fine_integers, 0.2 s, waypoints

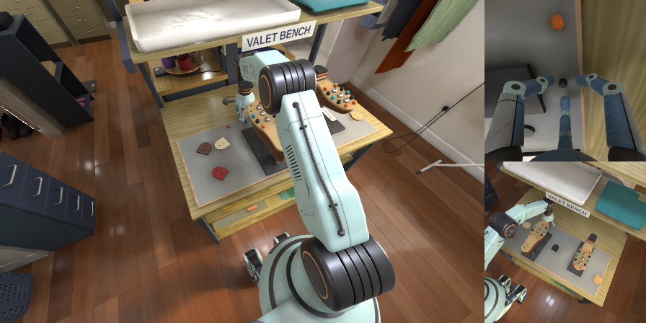R 630 -101 41, 0 0 -100, 79 -62 0, 40, tips 0 -28 146, 24 14 147, -24 14 147. Base. Camera 37 181 661, 49 -22 -84, -41 -91 0
63026,-10066,4146,28209,13756,-76,3968,0,-2779,14635,2412,1395,14652,-2415,1392,14682,0,0,0

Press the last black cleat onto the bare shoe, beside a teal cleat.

63047,-10068,4175,28174,13750,-48,3948,0,-2748,14708,2417,1404,14646,-2375,1409,14670,21,-2,1
